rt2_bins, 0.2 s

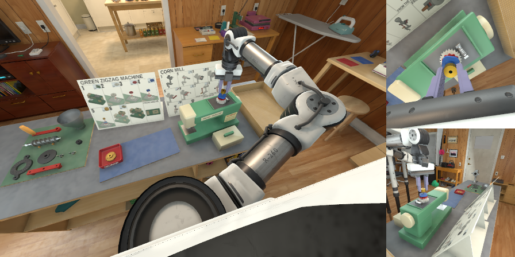R 718 -323 269, 1 0 -100, -33 -95 -1, 24. Base. Camera 241 -21 671, 57 -17 -80, -29 -96 0

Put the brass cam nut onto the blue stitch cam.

0 128 128 123 128 128 128 255 128 128 128
